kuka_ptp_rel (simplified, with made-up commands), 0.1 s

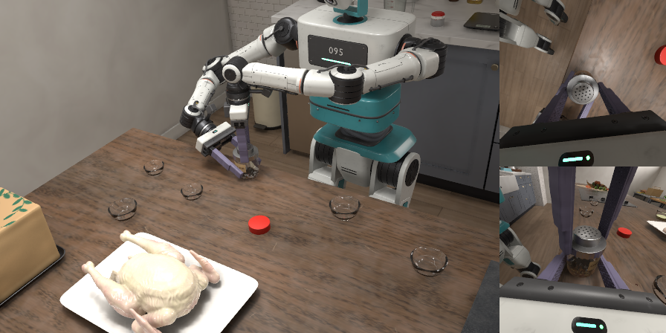R joints 36 57 -48 96 -53 60 -79, 445 -126 27, 3 91 -41, 100 -4 0, 71. L joints 94 -13 -86 61 -88 95 -158, 445 -130 84, 0 0 -100, 80 60 0, 76. Torso joints 388. Base. Camera 1397 788 892, -61 -58 -55, -64 76 -10

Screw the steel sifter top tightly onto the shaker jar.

R: PTP_REL {A1 -0.01, A2 0.04, A3 0.00, A4 0.05, A5 0.02, A6 -0.02, A7 0.00}
R: GRIP(61.0)
L: PTP_REL {A1 0.04, A2 0.20, A3 0.05, A4 0.44, A5 -0.05, A6 -0.13, A7 -0.01}
L: GRIP(66.1)
